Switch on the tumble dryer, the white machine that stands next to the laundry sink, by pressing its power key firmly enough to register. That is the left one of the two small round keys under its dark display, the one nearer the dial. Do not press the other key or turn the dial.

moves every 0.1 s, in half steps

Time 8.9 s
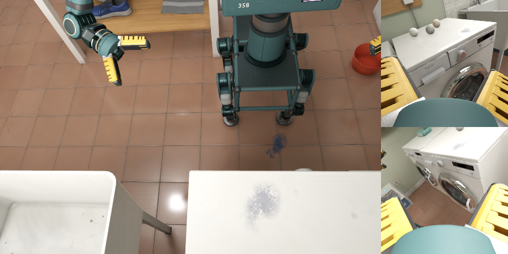C562 R449640377575525439434527429087e447561445 L614645370444509418425537555087e658558421

R500500500500500500460
R513510494501502502460
R533524481500504504460
R558542467503508508500
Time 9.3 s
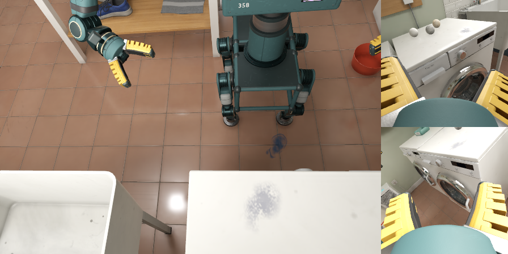C562 R453644375574526438433526431063e447561444 L614645370444509418425536555087e658558421

R574556457503512512460
R582564454504514514460
R585564452503514512460
R583562451503512512460
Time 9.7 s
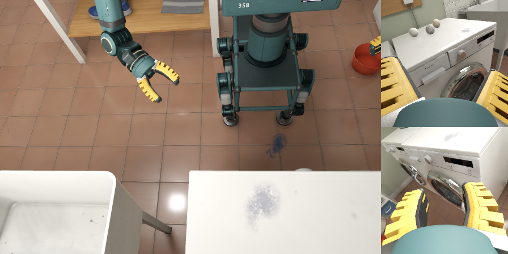C562 R470657365565533432424521438048e449565437 L614645370444509418425536555087e658558421

R585564452504512514460
R584564450504514514460
R584564450504514514500
R582562449504514514500
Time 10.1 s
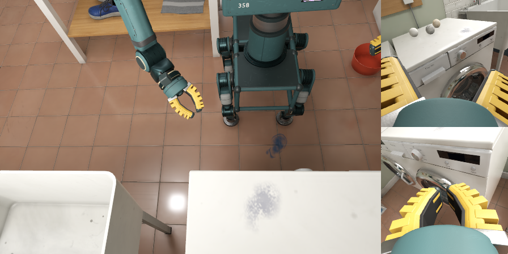C562 R488670354555541428418515445009e451573426 L614645370444509418425536555087e658558421

R582562449503514512500
R581562448503514512500
R579562446504514514500
R580564443503514515500
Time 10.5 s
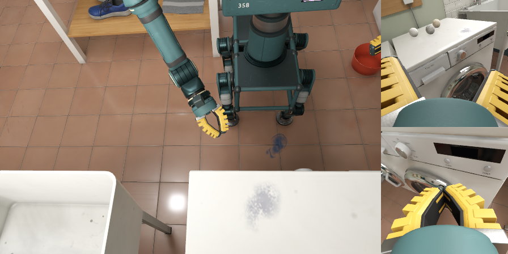C562 R504683343545548424412509454000e459583413 L614645370444509418425537555087e658558421

R582564442503514515500
R570558443503514512500
R564550444502512511500
R548542450502510511500
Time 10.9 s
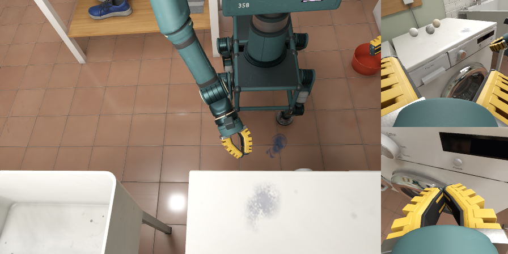C562 R517694332536552422408504460000e476592399 L614645370444509418425536555087e658558421

R534530457501510509500
R516516470
hold
hold
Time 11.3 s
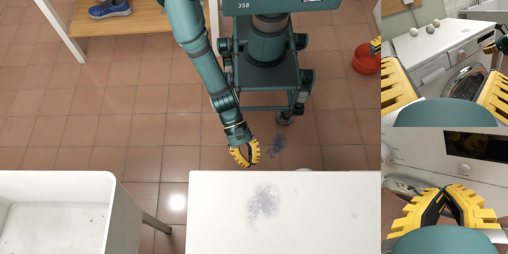C562 R522698326530554421407500464000e485596395 L614645370444509418425536555087e658558421

R499498498
hold
R500502493
R497504485
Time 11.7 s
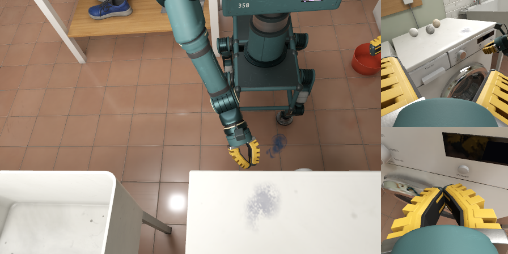C562 R522698325530554421407500464000e485597395 L614645370444509418425537555087e658558421

R499504479
R496506476
R499504479
R497502481
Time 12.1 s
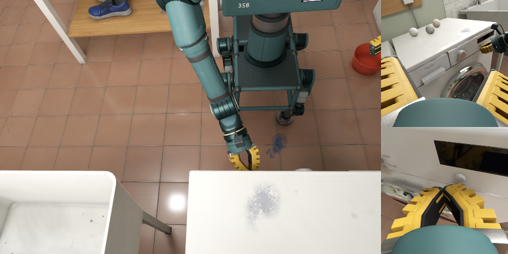C562 R522699321530554421407500464000e485599394 L614645370444509418425536555087e658558421

R498500482
R500500486
R500500488
hold
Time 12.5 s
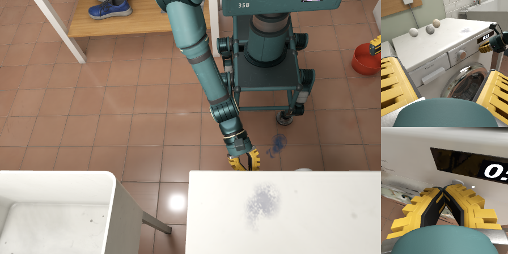C562 R521699319530554421407500464000e486600394 L614645370444509418425537555087e658558421

hold
R500498496
R495492515
R490484540500500500540
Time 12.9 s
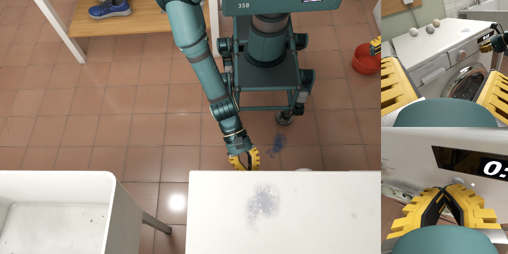C562 R521698321530554421406500465000e485599394 L614645370444509418425536555087e658558421

R480464565500500500540
R471450581500500500540
R468442583500500500540
R468446580500500500540
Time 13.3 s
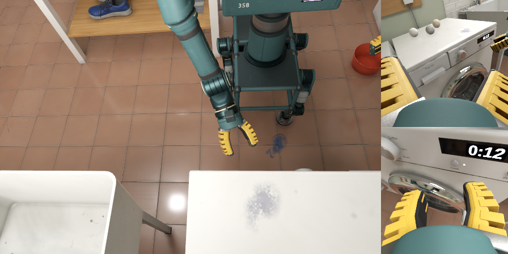C562 R516690335530554421406500465051e480586399 L614645370444509418425536555087e658558421

R473454568500500500536
R480466551e472462527
R490482525
hold
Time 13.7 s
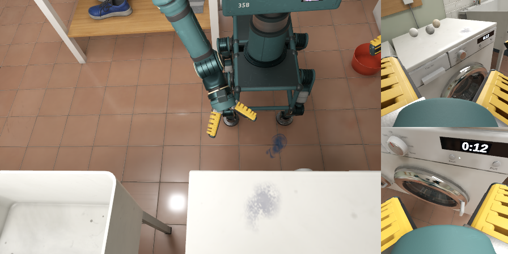C562 R512682346530554421406500465087e475577405 L614645370444509418425537555087e658558421

R500500500500498500500
R500500500
hold
hold
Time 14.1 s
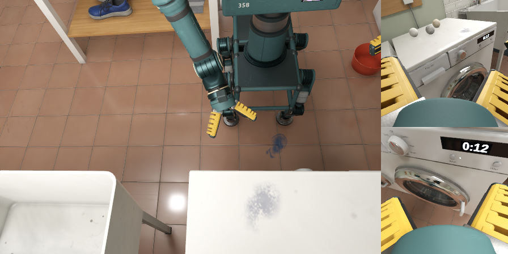C562 R512682346530554421407500464087e475577405 L614645370444509418425536555087e658558421

hold
hold
hold
hold
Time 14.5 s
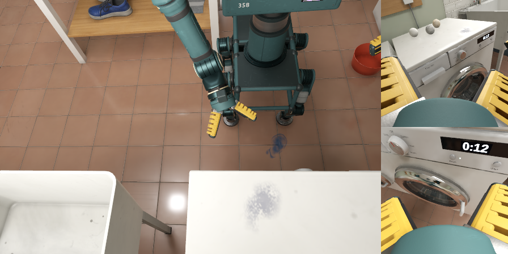C562 R512682346530554421407500464087e475577405 L614645370444509418425536555087e658558421

hold
hold
hold
hold
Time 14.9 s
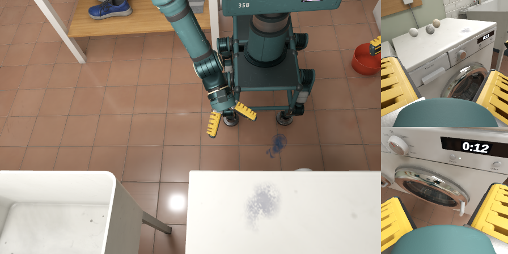C562 R512682346530554421407500464087e475577405 L614645370444509418425536555087e658558421

done
